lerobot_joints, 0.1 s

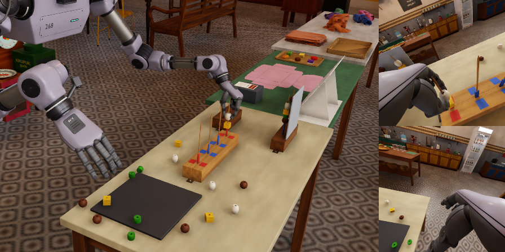R joints 18 40 108 46 -82 35, 549 -401 334, 4 37 -93, 97 -23 -6, 96, tips 15 -12 123, 26 105 124, 5 106 125, -16 106 122, -40 102 103. L joints 16 27 82 41 -63 2, 564 416 147, -1 -26 -97, -100 -5 2, 10, tips 15 -29 124, 22 -63 126, 5 -45 63, -12 -42 56, -28 -39 51. Torso joints 590. Base. Camera 1137 -1116 857, -40 81 -43, 88 46 6
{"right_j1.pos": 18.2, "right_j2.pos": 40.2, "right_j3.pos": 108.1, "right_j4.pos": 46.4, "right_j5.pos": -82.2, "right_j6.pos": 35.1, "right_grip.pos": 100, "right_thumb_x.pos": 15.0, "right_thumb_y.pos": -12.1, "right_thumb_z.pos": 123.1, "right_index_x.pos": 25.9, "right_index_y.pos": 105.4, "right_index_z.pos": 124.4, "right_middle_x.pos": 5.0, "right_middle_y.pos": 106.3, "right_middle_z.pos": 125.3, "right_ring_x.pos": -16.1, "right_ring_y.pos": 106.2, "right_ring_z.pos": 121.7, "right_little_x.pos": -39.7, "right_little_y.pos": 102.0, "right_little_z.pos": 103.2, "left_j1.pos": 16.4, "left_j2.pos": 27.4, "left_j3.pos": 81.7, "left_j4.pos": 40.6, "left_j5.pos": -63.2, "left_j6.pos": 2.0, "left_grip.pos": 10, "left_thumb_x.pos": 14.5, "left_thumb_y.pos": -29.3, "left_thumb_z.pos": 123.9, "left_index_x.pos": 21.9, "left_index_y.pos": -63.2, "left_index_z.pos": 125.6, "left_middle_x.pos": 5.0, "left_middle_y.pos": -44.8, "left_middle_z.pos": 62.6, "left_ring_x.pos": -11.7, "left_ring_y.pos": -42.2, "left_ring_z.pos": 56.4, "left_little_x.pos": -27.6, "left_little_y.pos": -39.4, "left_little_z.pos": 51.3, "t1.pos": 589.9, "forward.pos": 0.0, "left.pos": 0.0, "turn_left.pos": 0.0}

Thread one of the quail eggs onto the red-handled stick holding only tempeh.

{"right_j1.pos": 18.2, "right_j2.pos": 40.2, "right_j3.pos": 108.1, "right_j4.pos": 46.5, "right_j5.pos": -82.2, "right_j6.pos": 35.1, "right_grip.pos": 100, "right_thumb_x.pos": 15.0, "right_thumb_y.pos": -12.0, "right_thumb_z.pos": 123.1, "right_index_x.pos": 25.9, "right_index_y.pos": 105.4, "right_index_z.pos": 124.4, "right_middle_x.pos": 5.0, "right_middle_y.pos": 106.3, "right_middle_z.pos": 125.3, "right_ring_x.pos": -16.1, "right_ring_y.pos": 106.2, "right_ring_z.pos": 121.8, "right_little_x.pos": -39.7, "right_little_y.pos": 102.0, "right_little_z.pos": 103.2, "left_j1.pos": 16.3, "left_j2.pos": 26.6, "left_j3.pos": 79.7, "left_j4.pos": 40.2, "left_j5.pos": -61.3, "left_j6.pos": 0.6, "left_grip.pos": 0, "left_thumb_x.pos": 16.0, "left_thumb_y.pos": -32.9, "left_thumb_z.pos": 123.4, "left_index_x.pos": 21.9, "left_index_y.pos": -59.2, "left_index_z.pos": 124.6, "left_middle_x.pos": 5.0, "left_middle_y.pos": -44.8, "left_middle_z.pos": 62.6, "left_ring_x.pos": -11.7, "left_ring_y.pos": -43.2, "left_ring_z.pos": 55.9, "left_little_x.pos": -27.6, "left_little_y.pos": -40.4, "left_little_z.pos": 51.3, "t1.pos": 589.9, "forward.pos": 0.0, "left.pos": 0.0, "turn_left.pos": 0.0}
